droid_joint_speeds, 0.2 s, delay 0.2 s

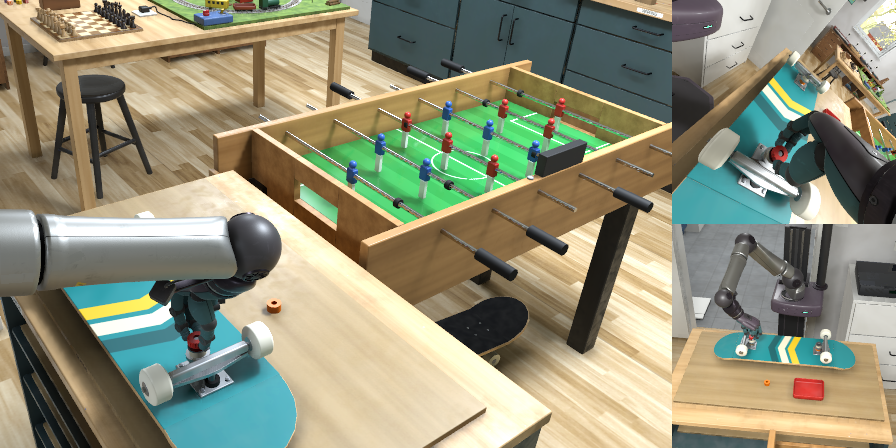R joints 61 48 57 78 -3 83 -106, 501 -135 112, 0 0 -100, -9 100 0, 16, tips 14 30 124, 24 61 125, 6 60 125, -10 43 56, -22 42 51. Torso joints 578. Camera 196 -854 774, 51 69 -52, 82 -57 6

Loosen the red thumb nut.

[-0.16, 0.07, 0.04, -0.10, -0.29, 0.32, -0.54, 0.99, 0.007, 0.004, 0.000, 0.000, 0.000, 0.000, 0.000, 0.000, 0.000, 0.000, 0.000, 0.000, 0.000, 0.000, 0.000, 0.000]
